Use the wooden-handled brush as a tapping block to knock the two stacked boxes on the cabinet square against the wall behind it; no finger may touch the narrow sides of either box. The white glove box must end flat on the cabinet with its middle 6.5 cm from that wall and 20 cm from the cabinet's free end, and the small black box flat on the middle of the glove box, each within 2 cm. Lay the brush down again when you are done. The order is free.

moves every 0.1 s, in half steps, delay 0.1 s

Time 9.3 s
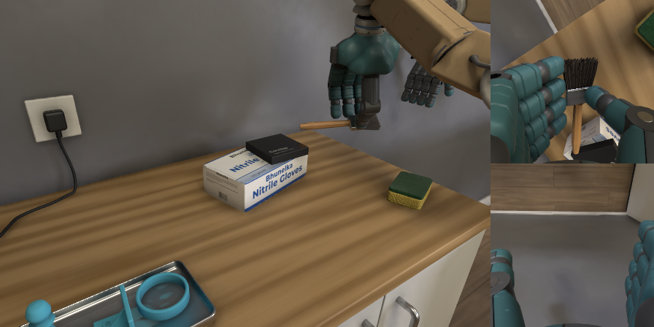C526 R659568534500600500416500446157t500404681i543593684m514593684r486593684l457593684e710501466 L564555439506598521505520402024t500530680i543480683m514480683r486480683l457480683e593522355

hold
hold
hold
hold
L505492497
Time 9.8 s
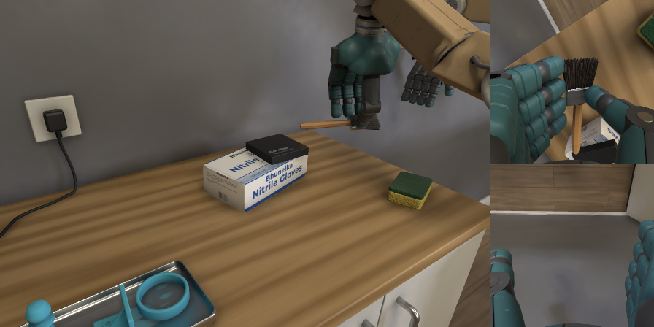C526 R659568534500600500416500446157t500404681i543593684m514593684r486593684l457593684e710501466 L564555439506598521505521402024t500530680i543480683m514480683r486480683l457480683e593522355

hold
hold
hold
L496508499
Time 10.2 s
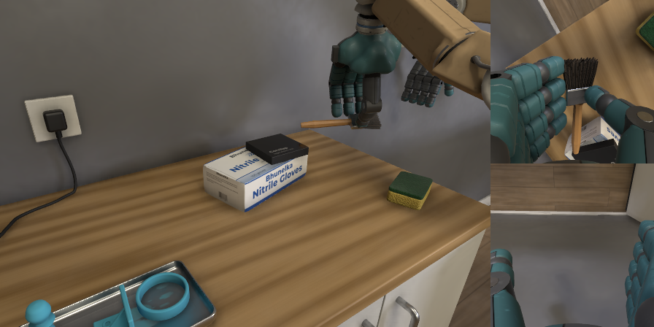C526 R659568533500600500416500446157t500404681i543593684m514593684r486593684l457593684e710501466 L564554438506598521505521402024t500530680i543480683m514480683r486480683l457480683e593522354

L490520498
L485530495
L477532491
L472518486
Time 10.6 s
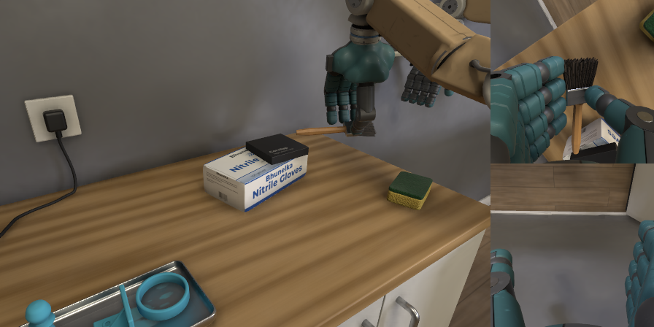C526 R659568534500600500416500446157t500404681i543593684m514593684r486593684l457593684e710501466 L560560438506598521505521402024t500530680i543480683m514480683r486480683l457480683e593522353

L467504483
L465496483500500500500
L463496482
L461494482
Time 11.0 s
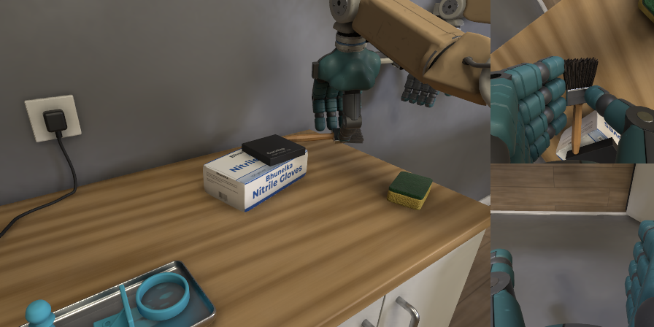C526 R659568533500600500416500446157t500404681i543593684m514593684r486593684l457593684e710501466 L552561434506598521505520402024t500530680i543480683m514480683r486480683l457480683e588519350

L463496482
L468494485
L476496489
L495494503
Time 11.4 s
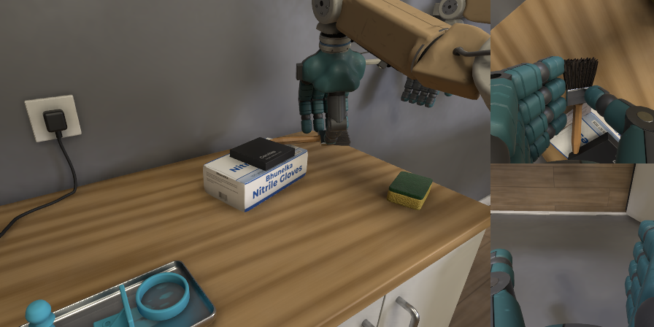C526 R659568533500600500416500446157t500404681i543593684m514593684r486593684l457593684e710501466 L545561431507598521505521402024t500530680i543480683m514480683r486480683l457480683e583516348

L512492513500502502500
L507484506501510506500
L488476487500520510500
L465462464499534514500
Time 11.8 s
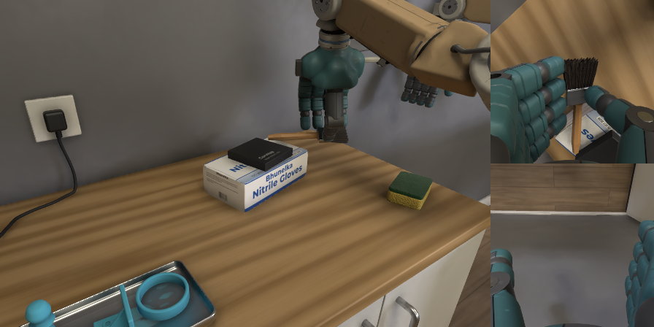C526 R659568534500600500416500446157t500404681i543593684m514593684r486593684l457593684e710501466 L544559432504598520497521402024t500530680i543480683m514480683r486480683l457480683e583516349

L447450448498546518500
L435446440498554522500
L429452436497558524500
L426464436495562524500
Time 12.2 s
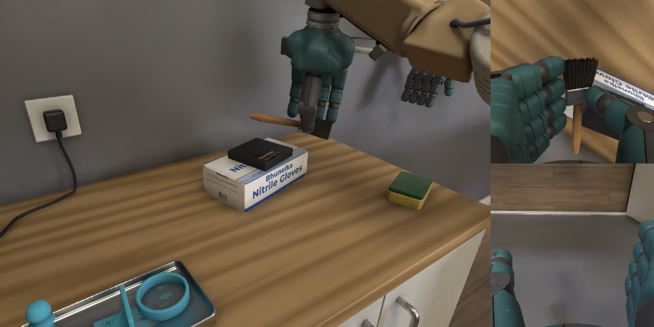C526 R659568533500600500416500446157t500404681i543593684m514593684r486593684l457593684e710501466 L530549420496598519457515411024t500530680i543480683m514480683r486480683l457480683e574508339

L424480431491562523500
L423498429489560522500
L423512429487558522500
L422518431485558521500
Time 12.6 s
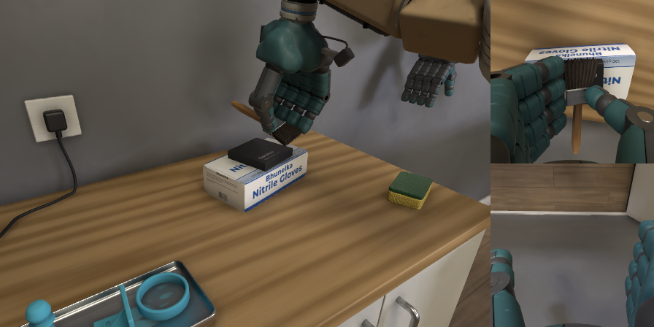C526 R659568533500600500416500446157t500404681i543593684m514593684r486593684l457593684e710501466 L512549405488598515420500439024t500530680i543480683m514480683r486480683l457480683e569501329

L424520431485558521500
L425520429485558521500
L425520429485556523500
L427522430487556524500
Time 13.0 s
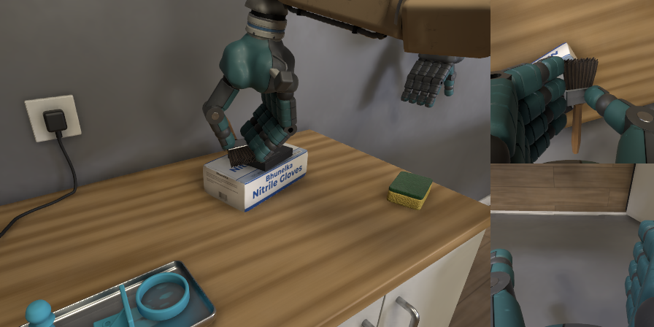C526 R659568533500600500416500446157t500404681i543593684m514593684r486593684l457593684e710501466 L495554390479597511404481480024t500530680i543480683m514480683r486480683l457480683e568497323

L427522430487558522500
L425520429485558521500
L425522429485556521500
L430520432487554522500
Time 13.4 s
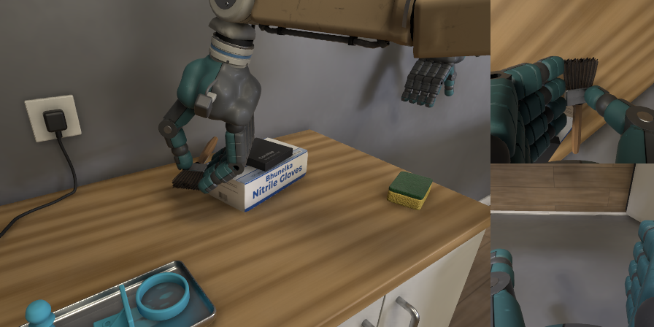C526 R659568533500600500416500446157t500404681i543593684m514593684r486593684l457593684e710500466 L477559375469594513409467524024t500530680i543480683m514480683r486480683l457480683e566494319

L437518440490548520500
L454512454490536516500
L473506472494524511500
L490500488
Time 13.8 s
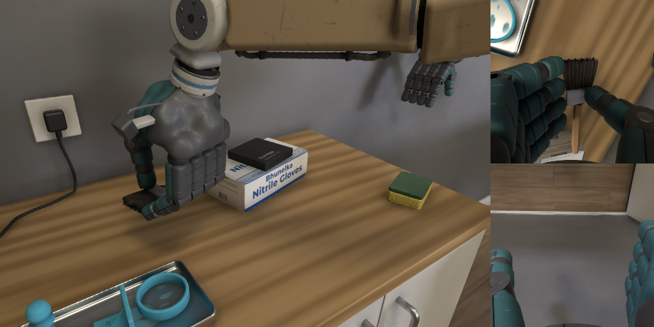C526 R659568533500600500416500446157t500404681i543593684m514593684r486593684l457593684e710500466 L465563365463592516423461551024t500530680i543480683m514480683r486480683l457480683e565492319

L503496496499502504500
hold
hold
L507510504
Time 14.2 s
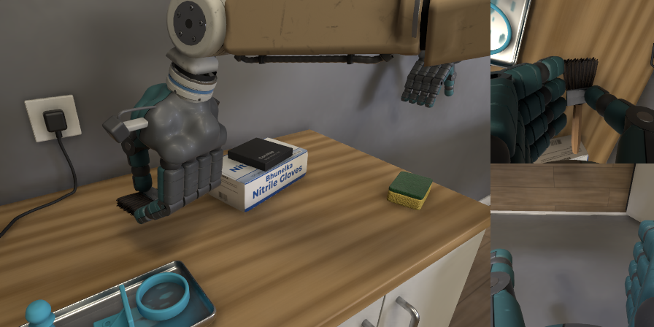C526 R659568533500600500416500446157t500404681i543593684m514593684r486593684l457593684e710500466 L465563365462591516425460552024t500530680i543480683m514480683r486480683l457480683e566492318

L512526509
L519534516
L524530523
L530516535500502498500
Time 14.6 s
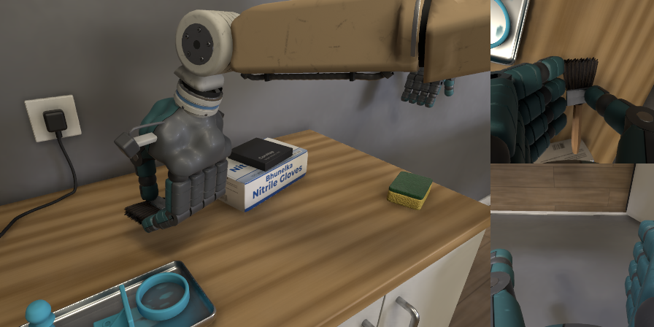C526 R659568533500600500416500446157t500404681i543593684m514593684r486593684l457593684e710500466 L467571368462591516424460552024t500530680i543480683m514480683r486480683l457480683e567496321

L534504544
L536496554501504496500
L538498561501504494500
L535496567501504494500
